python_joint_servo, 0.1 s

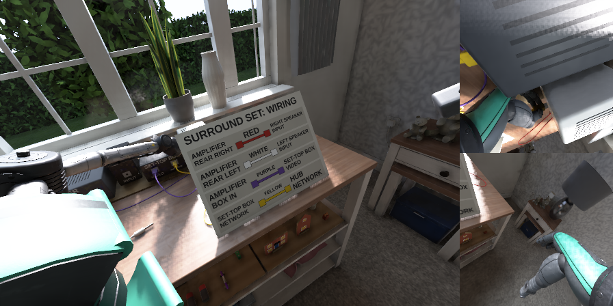R joints 71 17 -42 111 29 -114 51, 535 -41 198, 0 1 -100, 100 0 0, 96, tips 15 -12 123, 21 106 124, 4 106 125, -13 107 122, -28 104 102. L joints 103 98 -112 79 -58 25 -38, 521 674 59, 99 6 -10, 10 -1 99, 7, tips 15 -38 123, 21 -61 125, 6 -60 124, -10 -43 56, -22 -42 51. Torso joints 163. Base. Head 46 25. Camera 167 66 462, 52 65 -55, 70 -70 -17
right.servo_j([1.246, 0.293, -0.737, 1.946, 0.504, -1.986, 0.886])
right.gripper.move(0.096)
right.move_thumb(0.015, -0.012, 0.123)
right.move_index(0.021, 0.106, 0.124)
right.move_middle(0.004, 0.106, 0.125)
right.move_ring(-0.013, 0.107, 0.122)
right.move_little(-0.028, 0.104, 0.102)
left.servo_j([1.804, 1.714, -1.955, 1.382, -1.010, 0.433, -0.660])
left.gripper.move(0.007)
left.move_thumb(0.015, -0.038, 0.123)
left.move_index(0.021, -0.061, 0.125)
left.move_middle(0.006, -0.060, 0.124)
left.move_ring(-0.010, -0.043, 0.056)
left.move_little(-0.022, -0.042, 0.051)
torso.move(0.163)
base.move(0.000, 0.000, 0.000)
head.move(0.802, 0.432)

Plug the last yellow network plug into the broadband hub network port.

left.servo_j([1.808, 1.711, -1.957, 1.368, -0.996, 0.437, -0.674])
left.gripper.move(0.000)
left.move_thumb(0.020, -0.071, 0.104)
left.move_index(0.020, -0.041, 0.117)
left.move_middle(0.005, -0.043, 0.115)
left.move_ring(-0.010, -0.043, 0.055)
left.move_little(-0.021, -0.041, 0.052)
